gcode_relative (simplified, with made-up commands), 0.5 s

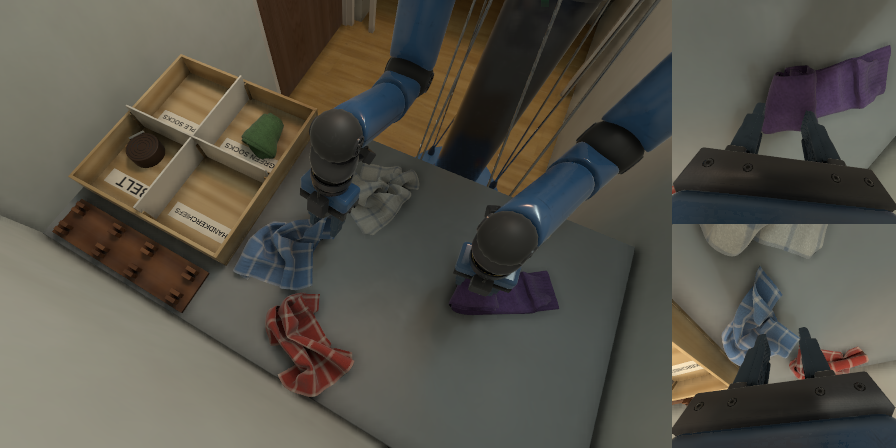R 442 -274 116, 24 -5 -97, 23 97 1, 39. L 438 40 64, 1 15 -99, 5 99 15, 48. Base. Camera 660 -139 731, -33 -17 -93, -36 93 -4

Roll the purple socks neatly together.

T2 G91 G1 X0.3 Y-3.6 Z-26.4 A3.2 B0.2 C-1.0 S47.6
